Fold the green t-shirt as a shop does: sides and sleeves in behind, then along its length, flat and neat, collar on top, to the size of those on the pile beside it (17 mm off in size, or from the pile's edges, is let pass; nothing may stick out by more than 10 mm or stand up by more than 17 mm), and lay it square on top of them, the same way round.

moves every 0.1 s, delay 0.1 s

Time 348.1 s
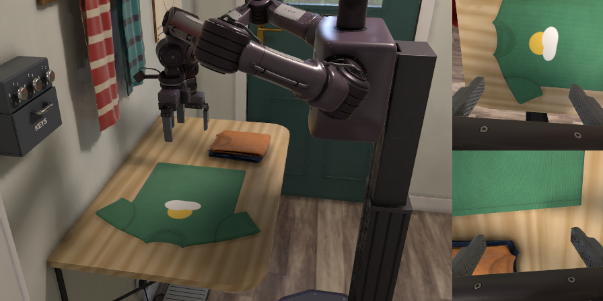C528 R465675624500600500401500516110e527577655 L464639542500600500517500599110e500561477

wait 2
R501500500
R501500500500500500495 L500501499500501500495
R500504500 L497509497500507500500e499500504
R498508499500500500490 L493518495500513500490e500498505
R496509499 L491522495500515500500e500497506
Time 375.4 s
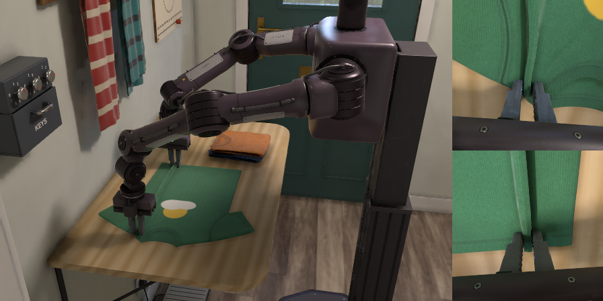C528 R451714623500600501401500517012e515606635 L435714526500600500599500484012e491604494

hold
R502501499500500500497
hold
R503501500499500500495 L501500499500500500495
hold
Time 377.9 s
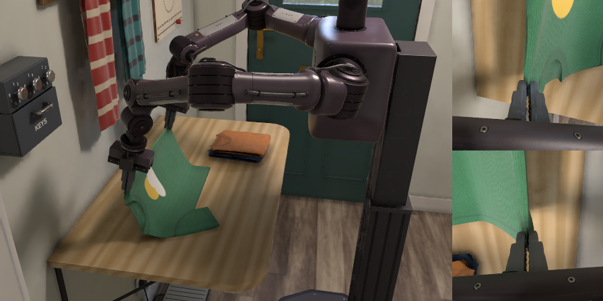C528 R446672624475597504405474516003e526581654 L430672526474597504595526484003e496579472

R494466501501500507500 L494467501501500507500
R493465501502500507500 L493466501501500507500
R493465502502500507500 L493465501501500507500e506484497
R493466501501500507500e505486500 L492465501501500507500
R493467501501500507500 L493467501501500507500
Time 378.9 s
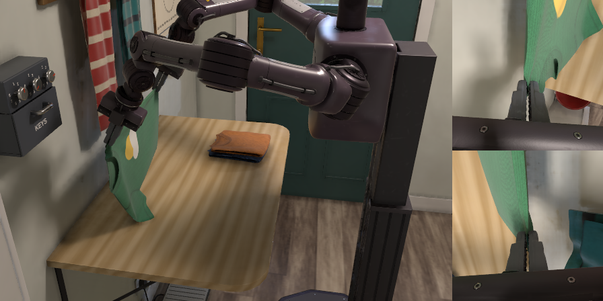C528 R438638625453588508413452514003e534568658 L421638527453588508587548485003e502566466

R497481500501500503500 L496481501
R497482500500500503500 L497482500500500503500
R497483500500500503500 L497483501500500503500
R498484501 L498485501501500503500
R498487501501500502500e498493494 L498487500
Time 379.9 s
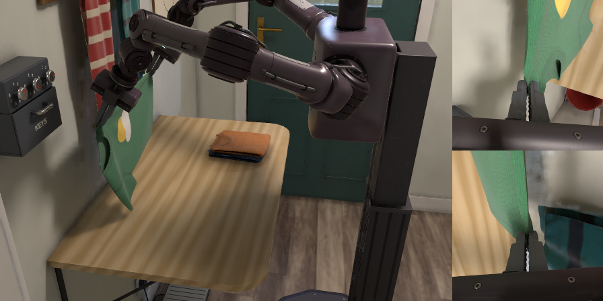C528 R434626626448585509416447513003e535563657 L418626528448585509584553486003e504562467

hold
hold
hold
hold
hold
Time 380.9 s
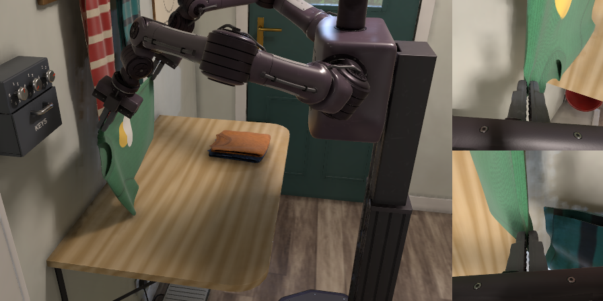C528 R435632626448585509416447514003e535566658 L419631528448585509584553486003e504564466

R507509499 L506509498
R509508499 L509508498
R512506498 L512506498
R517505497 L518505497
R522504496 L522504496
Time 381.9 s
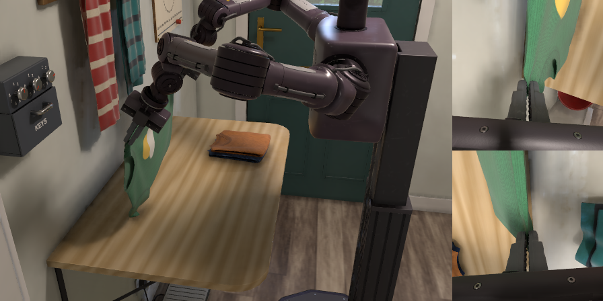C528 R455640622448585509416447513003e543569667 L438640525447584509583554486003e509567454

R523511496e507502505 L523511496
R523513496e506504505 L522513496
R523515496 L522515495
R523517496500500501500 L523517495
R523518496 L523518496500500501500
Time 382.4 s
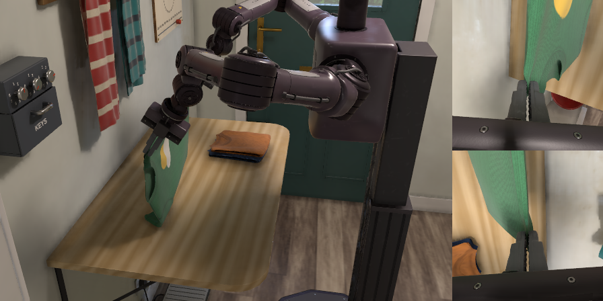C528 R466647620448585509416447514003e547571670 L449647523447585509583553486003e512570450

R523519496500500501500 L523519496
R523519496 L524519496500500501500
R524520495500500501500 L524519496e502506495
R523519496 L523519496500500501500e502505495
R515511498 L515511497
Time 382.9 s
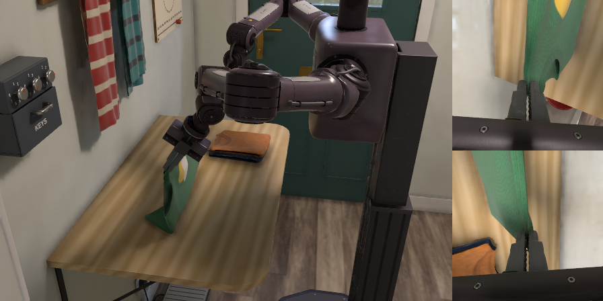C528 R480659618446584509417445514003e551577674 L463659521446584509582555486003e514575446

R505502499
hold
hold
hold
hold
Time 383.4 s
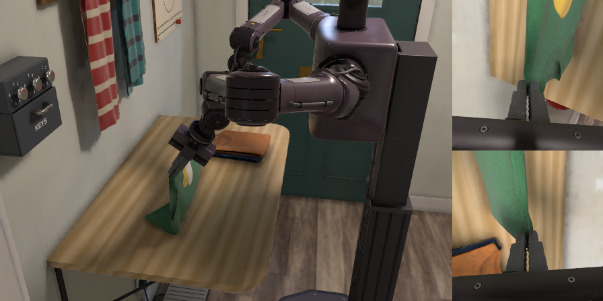C528 R480660618446584509417446514003e551577674 L464660520446584509583555486003e514575445

R502499500
hold
hold
hold
hold
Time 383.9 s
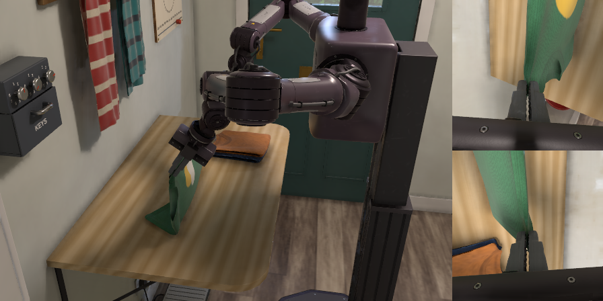C528 R481660618446584509417446514003e551577674 L464660520446584509582555486003e514575445

hold
hold
hold
hold
hold
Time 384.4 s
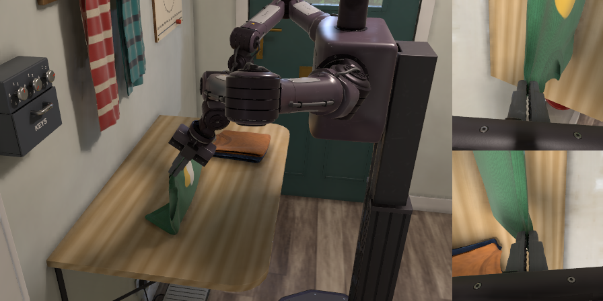C528 R481660618446584509417446514003e551577674 L464660520446584509582555486003e514575445

hold
hold
hold
hold
R511507498 L511507498
R520514496500500499500 L520515496500500499500
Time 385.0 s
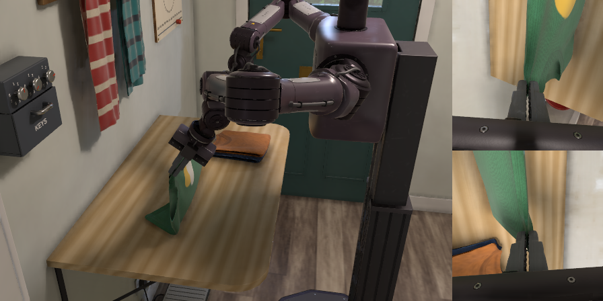C528 R481660618446584509417445514003e551577674 L464660520446584509582555486003e514575445

R523516496500500498500e499503500 L523517495500500498500
R523516496500500498500 L523516495500500498500
R523517496500500498500 L523517496500500498500
R522517496 L522517496499500498500e498516498
R522517496500500499500 L522517496e499514498
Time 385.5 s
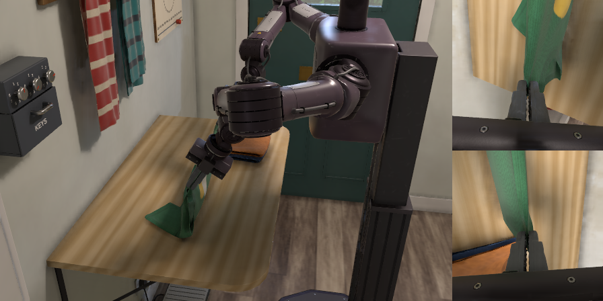C528 R495671616449586509415449514003e551581675 L478671518450586509585551486003e515582443

R522517496499500498500 L522517496500500499500e500510498
R522518496e504516503 L522517496500500499500e502516495
R522518496500500499500e503519503 L522518496500500499500e502519494
R522518496500500499500e502515502 L522518496500500499500e502514496
R522518496500500499500e504517502 L522518496500500499500e505516495
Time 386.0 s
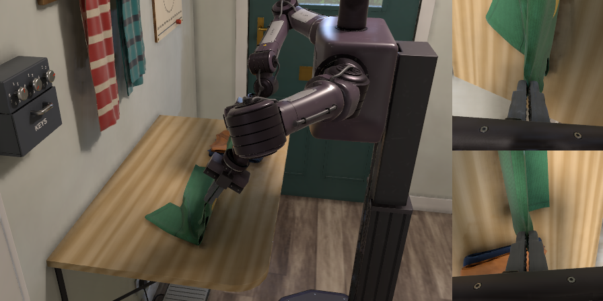C528 R505680614452587508414451514003e552588676 L489680516451587508586549486003e516589441

R522518496500500499500e508520503 L521518496500500499500e507518494
R521518496500500499500 L521518496500500499500e508514495
R520517497500500499500 L520517496500500499500e507511495
R519516497e511514504 L519517497500500499500e509513493
R518516496e518516505 L518516497e513514491
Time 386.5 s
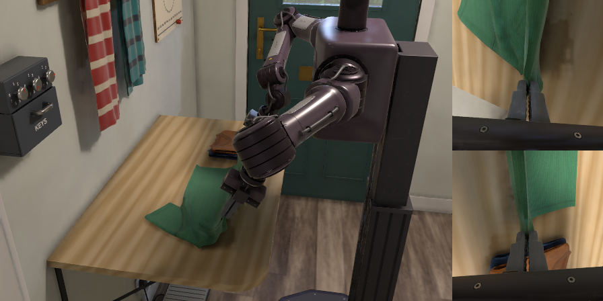C528 R517691612454588508413453514003e557598678 L501691514454588508587547486003e520598438

R518515496499500499500e519513505 L518515497500500499500e516512490
R518515497e520509505 L517514497e517509490
R516514497e518507504 L516514497e516507491
R515514497e513505503 L515514498e512506494
R514513497500499500500e507504501 L514513498500500500500e506507497
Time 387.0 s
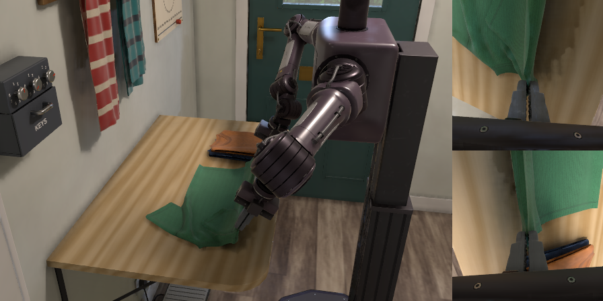C528 R527700610455589508412454515003e566604680 L510700513455589507588546486003e528604433

R513511497e502504500 L513511498e503507499
R511511498500500500500e497505498 L511510498e499507501
R510510498e492506497 L510510498e495507504
R509509498e492506497 L509509499e494508505
R509508498e495508497 L508508499e494508505
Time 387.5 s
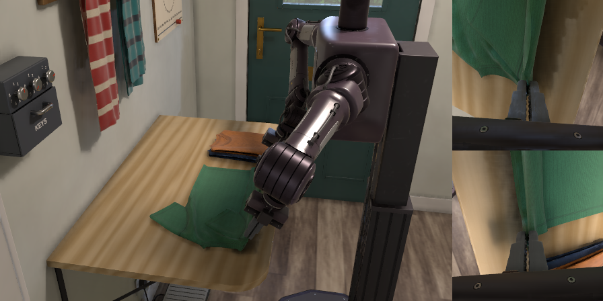C528 R532706610456589508412455514003e564607679 L516706512455589507588545485003e527608434

R509507499e499511497 L508507499e494508505
R508507499e500511498 L508507498500500500500e498508504
R507506499e499509497 L507506499e498507503
R506505499e499508498 L506505499e499507503
R505505499e500507498 L505505499e500506501
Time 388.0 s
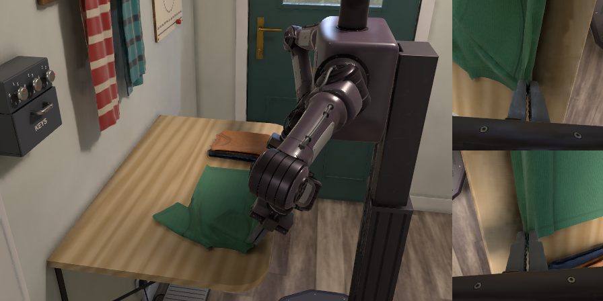C528 R536710609456589508412455514003e563612678 L519710511455589507588545485003e526612437

Re500504499 L504503499
hold
hold
hold
R501499500500500500519 L501499500500500500519
hold
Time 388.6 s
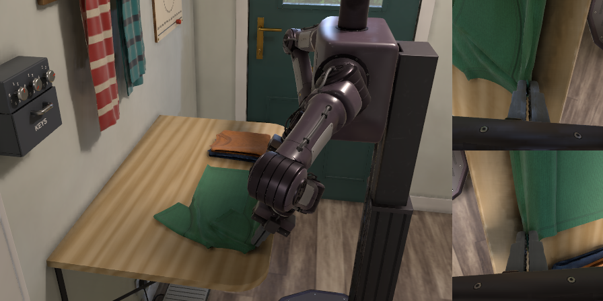C528 R536711609456589508412455514003e563613678 L520711511455589508588545485003e526613437

hold
R502500500
hold
hold
hold
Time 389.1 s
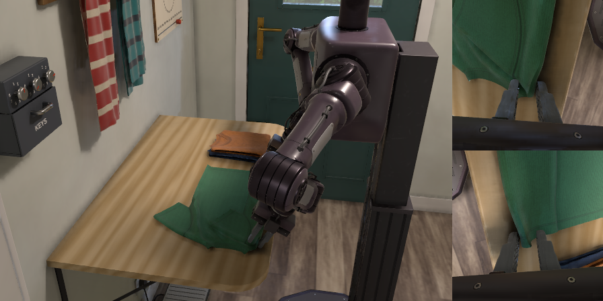C528 R536711609456589508412455514022e564613678 L520711511455589508588545485022e526613437

hold
R504499499 L504499499
R508497498e503504500 L508497499e502503498
R509495498500500499500e509503502 L510495499500500499500e506502497
R509494498500500498500e512499503 L509494498500500498500e508499494
R507494498499500498500e515496505 L506494499499500498500e511496491
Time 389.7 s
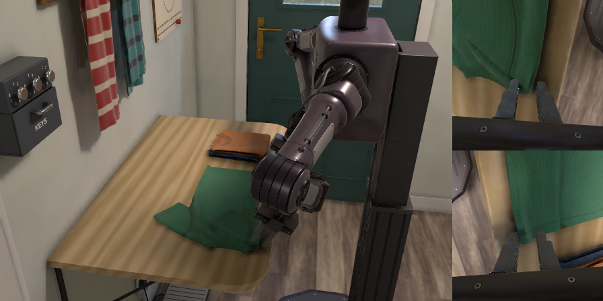C528 R539709608457590508411457514022e566614678 L523709511457590508589544485022e528614436

R504494498499500497500 L504494500499500497500e515493489
R501494496498500497500 L503494503500500496500e517491488
R500495495498500496500 L501495505501500496500
R500494500499500495500 L500494500500500496500
R499494503500500495500 L498494499499501496500
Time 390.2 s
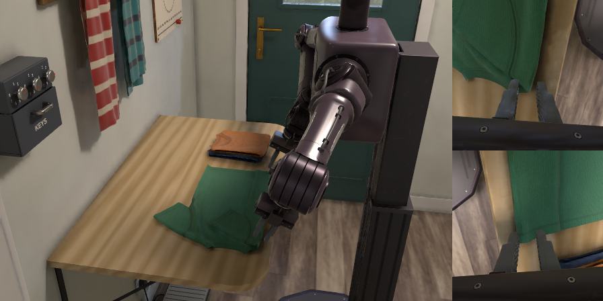C528 R539706607463593505408463515022e576610681 L523706512463593507591538486022e535610430

R499495503500500496500 L498495498499501495500
R498496503500500496500 L498496498499500495500
R497496503499500495500 L497496498498500495500
R495494503499500494500e486513493 L495494500498500494500
R492491503499500492503e481513493 L492491500498500493503
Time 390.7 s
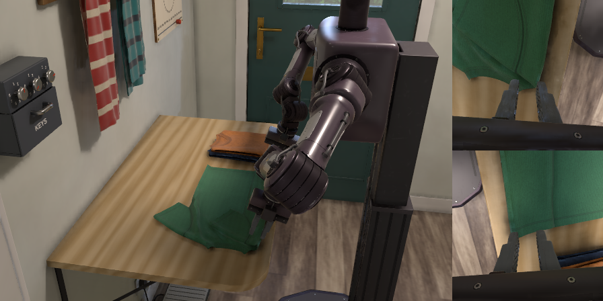C528 R537703608471596504406471516022e573614679 L520703512472596506594529484022e531611433

R489490503499500492500 L489490501498500492500e482506513
R486489504499500492505 L486489501498500492505
R484487505499500492500 L483488502498500492500
R481486505499500493500e477490496 L480486503498500493500
R478486506499500493500e475483498 L478486504498500493500e481490512
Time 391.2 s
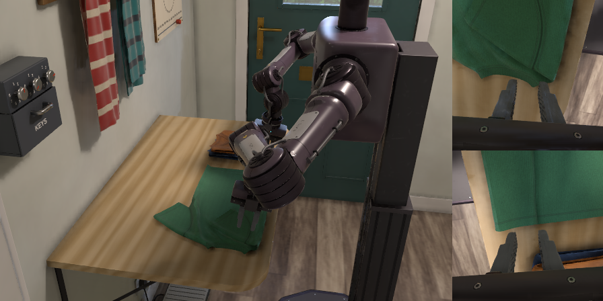C528 R529697611485599502403485516027e565615677 L512697512485599503597516484027e524612438

R477485507499500494505e477479497 L476485504499500494505e481482512
R477484507499500495500e480478498 L475484505499500495500e482480511
R478483507499500496503e482479497 L475484504499500496503e484480513
R479482507500500497500e484478497 L476482504499500497500e485479512
R479482507500500497503e486477496 L476481505499500497503e484478512
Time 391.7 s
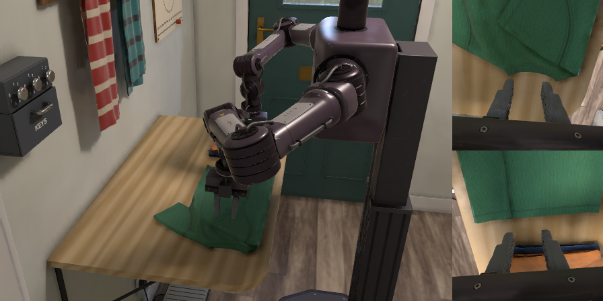C528 R516688614495600501402495516035e554604676 L498688514495600501599505484035e514603443

R479481507499500497500e487476496 L475481506e486475513
R478480507499500498503e493487498 L475480506500500498503e488474513
R478479508500500499500 L474479506500500498500e489473514
R479479509500500499503e488465493 L474478507500500499503e490473517
R478477509500500499500e488455491 L473477507500500499500e491471517
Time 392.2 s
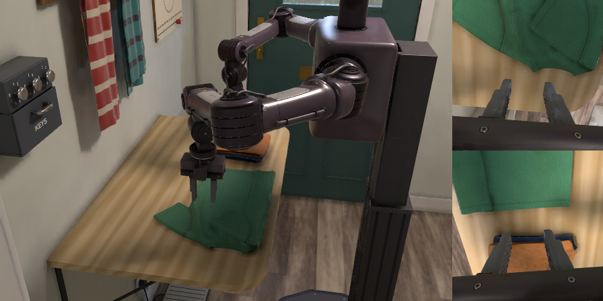C528 R502677619500600500401500516044e547589673 L481676518499600500599501484044e506586452

R478475509e492467491 L474477506e492473518
R487484505e495484494 L484485504e495482512
Re497495497 L496494501e497495506
hold
hold
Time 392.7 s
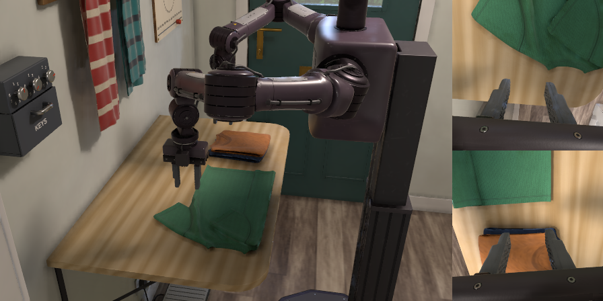C528 R496670621500600500401500516044e545580671 L474670520500600500599500484044e504578456

L501500500
hold
L500500500
R500500500 L500500500
hold
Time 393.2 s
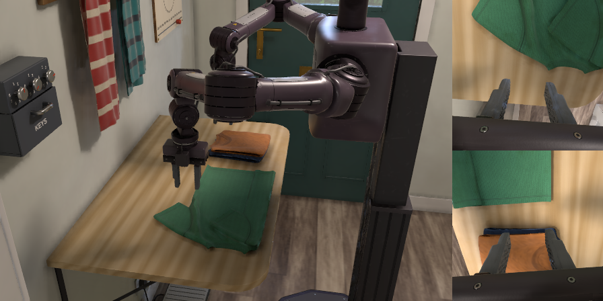C528 R495670621500600500401500517044e545580671 L473670520500600500599500484044e504578456

hold
hold
R495509498500500500497e491498494 L492509513500504500497e489494521
R489518497500500500496e484498489 L482518526500508500500e481496537
R486522499e483503489 L477521529499509500500
R487521499e485506490 L479522528500509501500
